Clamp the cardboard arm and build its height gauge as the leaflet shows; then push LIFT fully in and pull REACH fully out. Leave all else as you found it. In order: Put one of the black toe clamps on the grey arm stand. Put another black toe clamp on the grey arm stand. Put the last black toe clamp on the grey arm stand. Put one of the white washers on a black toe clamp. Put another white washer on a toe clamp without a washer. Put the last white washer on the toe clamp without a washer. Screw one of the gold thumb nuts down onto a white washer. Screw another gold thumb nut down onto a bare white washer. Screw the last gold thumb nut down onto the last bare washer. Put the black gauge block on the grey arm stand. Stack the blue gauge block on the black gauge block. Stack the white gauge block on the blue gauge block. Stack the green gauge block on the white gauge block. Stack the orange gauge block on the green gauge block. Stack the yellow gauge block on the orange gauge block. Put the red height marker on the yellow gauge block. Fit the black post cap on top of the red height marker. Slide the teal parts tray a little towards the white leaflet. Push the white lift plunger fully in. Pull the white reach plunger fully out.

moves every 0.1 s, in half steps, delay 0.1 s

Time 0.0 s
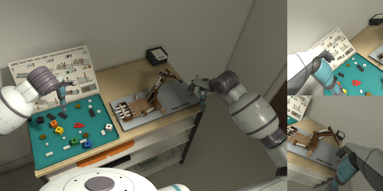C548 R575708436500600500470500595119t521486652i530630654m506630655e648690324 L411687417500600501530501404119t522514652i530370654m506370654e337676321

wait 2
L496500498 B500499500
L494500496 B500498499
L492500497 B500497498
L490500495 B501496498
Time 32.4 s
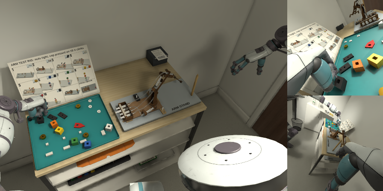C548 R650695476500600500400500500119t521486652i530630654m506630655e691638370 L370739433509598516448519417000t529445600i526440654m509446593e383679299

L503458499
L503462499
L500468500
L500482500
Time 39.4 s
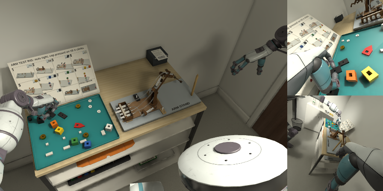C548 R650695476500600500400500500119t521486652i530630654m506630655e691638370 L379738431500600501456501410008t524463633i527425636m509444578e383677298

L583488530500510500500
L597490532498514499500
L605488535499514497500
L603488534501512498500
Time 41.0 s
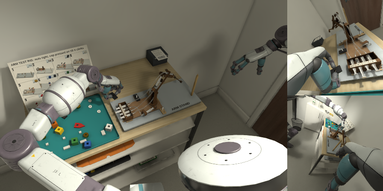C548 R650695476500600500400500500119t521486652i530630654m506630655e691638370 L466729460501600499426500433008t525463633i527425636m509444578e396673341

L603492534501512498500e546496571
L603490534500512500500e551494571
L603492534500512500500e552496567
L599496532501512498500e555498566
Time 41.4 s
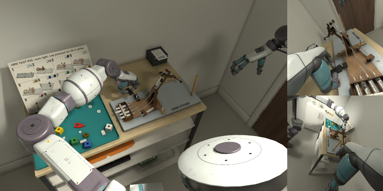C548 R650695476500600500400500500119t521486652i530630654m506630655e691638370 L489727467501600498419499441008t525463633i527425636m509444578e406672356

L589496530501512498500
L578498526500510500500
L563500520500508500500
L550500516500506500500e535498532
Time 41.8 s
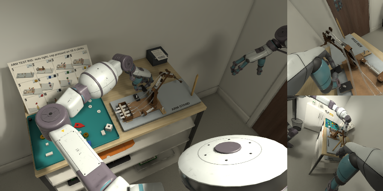C548 R650695476500600500400500500119t521486652i530630654m506630655e691638371 L508726473501600497415499448008t525463633i527425636m509444578e418672370

L536502513501504498500e525498523
L527504509501504498500
L518506503
L511502505
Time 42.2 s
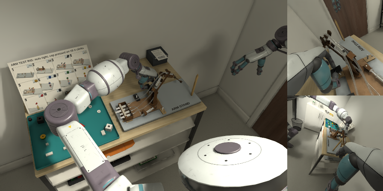C548 R650695476500600500400500500119t521486652i530630654m506630655e691639371 L516727476501600497413500451008t525463633i527425636m509444578e424672375

L506502502
L504502502
hold
hold
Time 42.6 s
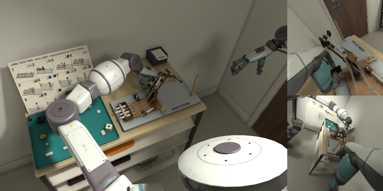C548 R650695476500600500400500500119t521486652i530630654m506630655e691638370 L517727476501600497413500451008t525463633i527425636m509444578e426673376

hold
L500510500501504503500
L502520501501508503500
L502526501499508502500
L502524501499508502500
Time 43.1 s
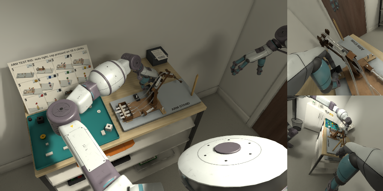C548 R650695475500600500400500500119t521486652i530630654m506630655e691639370 L517729476500600498412499453008t525463633i527425636m509444578e426674377

L500518500
L500510500
L500506500
L500506500
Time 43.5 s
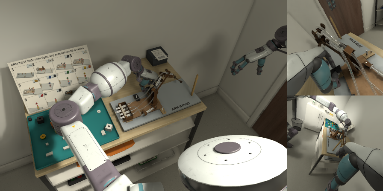C548 R650695476500600500400500500119t521486652i530630654m506630655e691639371 L517733476499600498410498456008t525463633i527425636m509444578e427676378

L500508500
hold
hold
L500498500
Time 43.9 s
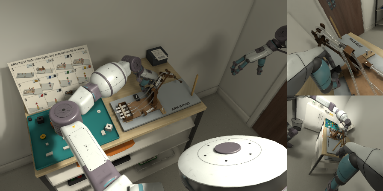C548 R650695475500600500400500500119t521486652i530630654m506630655e691639371 L517733476499600498410498456008t525463633i527425635m509444578e427676378

L500488500e500488500
L500480500e500484500
L500476500e500486500
L500478500
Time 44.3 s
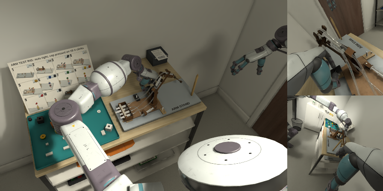C548 R650695476500600500400500500119t521486652i530630654m506630655e691638371 L517731476499600497410498456008t525463633i527425636m509444578e427675378

L500482500
L500490500
hold
hold
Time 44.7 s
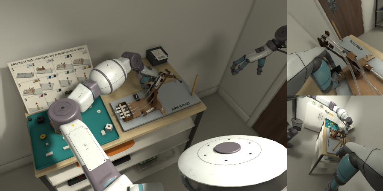C548 R650695476500600500400500500119t521486652i530630654m506630655e691638370 L517727476499600498410498456008t525463633i527425635m509444578e427673378

L500508500
L498518499
L498524499
L499524502
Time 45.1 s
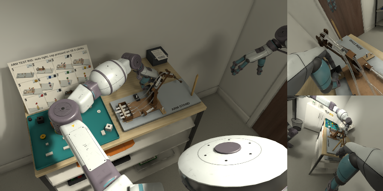C548 R650695476500600500400500500119t521486652i530630654m506630655e691638370 L517730476499600497410498456008t525463633i527425635m509444578e427674378

L499516502
hold
L500502500
L501504498
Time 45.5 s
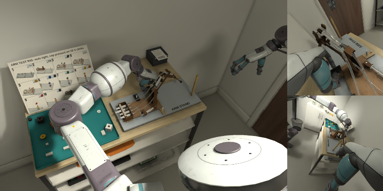C548 R650695476500600500400500500119t521486652i530630654m506630655e691638370 L517733476499600497410498456008t525463633i527425635m509444578e427676378

L500506500
L500506500
L500504500
hold
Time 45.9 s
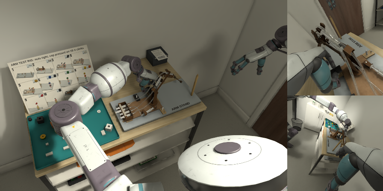C548 R650695476500600500400500500119t521486652i530630654m506630655e691638370 L517734476499600498410498456008t525463633i527425635m509444578e427676378

hold
hold
L500508500
L500518500e500502500
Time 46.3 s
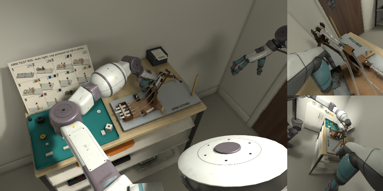C548 R650695476500600500400500500119t521486652i530630654m506630655e691638370 L517734476499600498410498456008t525463633i527425635m509444578e427677378

L500520500
L500516500
L500516500
L500514500
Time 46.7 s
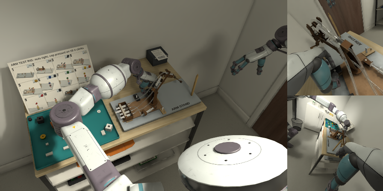C548 R650695476500600500400500500119t521486652i530630654m506630655e691639371 L517738476499600497410498456008t525463633i527425635m509444578e427678378

L500512500
L500508500
L500504500
hold
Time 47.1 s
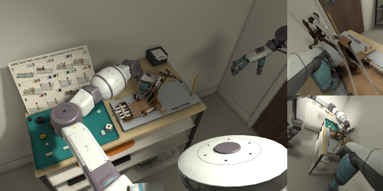C548 R650695476500600500400500500119t521486652i530630654m506630655e691639370 L517740476499600497410498456008t526463633i527425635m509444578e427679378

hold
Lt500493498i500507497
Lt500501500i500501500
Li500499500
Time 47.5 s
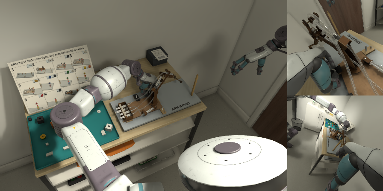C548 R650695476500600500400500500119t521486652i530630654m506630655e691638370 L517740476499600497410498456008t526463634i527425636m509444578e427679378

Lt500501500
Lt500501500i500498500
Lt500502500
Lt500506500i500495500m500500501
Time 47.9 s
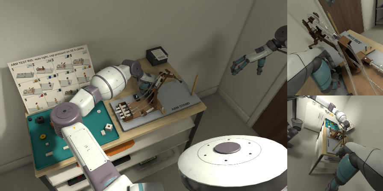C548 R650695476500600500400500500119t521486652i530630654m506630655e691639370 L517740476499600498410498456011t525465634i527423636m509444578e427679378

Lt500506500i499492499m500501507
Lt499503500
Lt499499500i499496500m500500507
Li499499500m500500507
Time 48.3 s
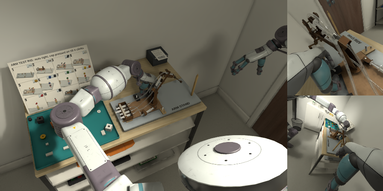C548 R650695476500600500400500500119t521486652i530630654m506630655e691639370 L517740476499600498410498456019t525470634i526416635m509445584e427679378

Lm500500507
hold
Lm500500503
hold
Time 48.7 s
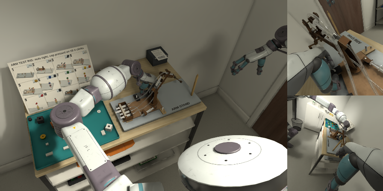C548 R650695476500600500400500500119t521486652i530630654m506630655e691639370 L517740476499600498410498456018t524469633i525415635m509445592e427679378

L500490500
L500474500
L502460501
L502454501e499474497
L489448495e493470495
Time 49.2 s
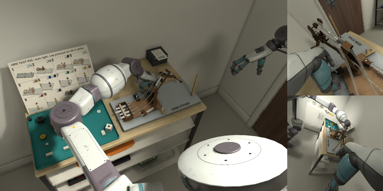C548 R650695476500600500400500500119t521486652i530630654m506630655e691639371 L517735476499600498410498456018t524468633i525415635m509445593e427677378

L465440490e479472483
L447442482e467478471
L439446479e464480468
L443460481e467486469
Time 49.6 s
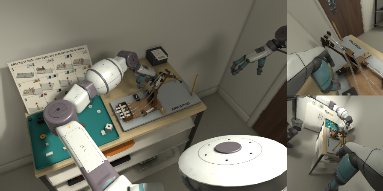C548 R650695476500600500400500500119t521486652i530630654m506630655e691638370 L510723474499600498410498456018t524468633i525415635m509445593e423671374

L452472485e475490477
L464482487e479494478
L475490492e486496486
L484494496
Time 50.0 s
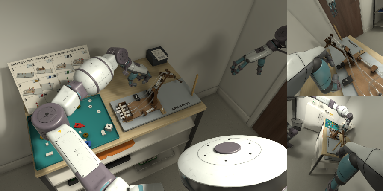C548 R650695475500600500400500500119t521486652i530630654m506630655e691639371 L500716470499600498410499456018t524468633i525415635m509445593e416669368

L491498496
L496500498
hold
hold
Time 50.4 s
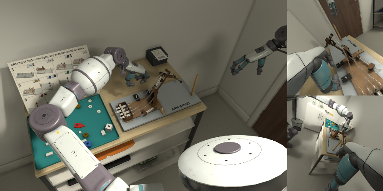C548 R650695476500600500400500500119t521486652i530630654m506630655e691638370 L497716469499600498410498456018t524468633i525415635m509445593e415669367

hold
hold
Lt516492503i500490504m499500507
Lt544471499i500458510m498486539
Lt558448486i502431501m496434561
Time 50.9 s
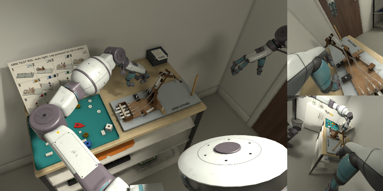C548 R650695476500600500400500500119t521486652i530630654m506630655e691638370 L497716470499600498410498456017t527467634i525413636m509446594e415669367

Lt545431468i508423480m498380534
Lt507429458i511449474m500381492
Lt491451466i510477482
Lt491478481i505496496m501484489
